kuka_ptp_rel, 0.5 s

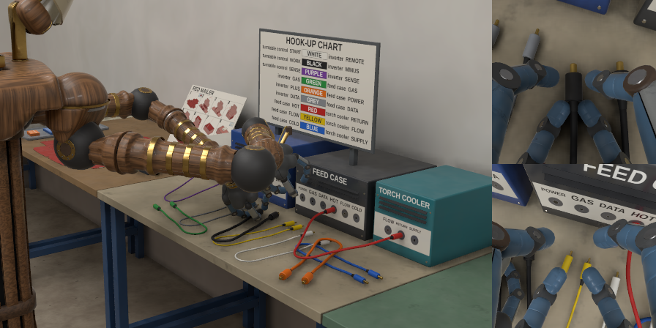R joints 59 88 -92 117 -124 58 5, 790 -223 145, 65 20 -73, -29 -83 -48, 50, tips 0 -42 179, 42 0 179, 0 27 179, -27 0 179. L joints 6 89 -107 95 -133 90 71, 764 -75 25, 64 24 -73, 73 -48 48, 31, tips 0 31 181, 36 0 180, 0 -20 178, -19 0 178. Torso joints 203. Base. Camera -653 -1921 821, 58 77 -26, 80 -60 1

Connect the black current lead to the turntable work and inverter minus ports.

R: GRIP(50.3)
L: GRIP(18.2)
L: SET_thumb({thumb_x 0.0, thumb_y -3.6, thumb_z -1.1})
L: SET_index({index_x -11.1, index_y 0.0, index_z -1.9})
L: SET_middle({middle_x -0.7, middle_y 2.9, middle_z 0.6})
L: SET_ring({ring_x 3.9, ring_y -1.0, ring_z -0.2})
